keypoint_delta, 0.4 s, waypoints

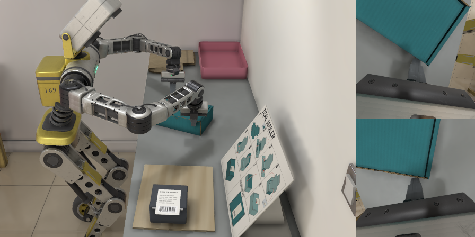R 69 930 1449, 1 95 31, 100 1 -6, 0. L -23 931 1691, -1 95 -31, -100 0 5, 0. Base. Camera 1001, 0 53 85, 100 0 0

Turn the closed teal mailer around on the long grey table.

R509484496498499503507499502 L491484503500500500500500500 B500500500
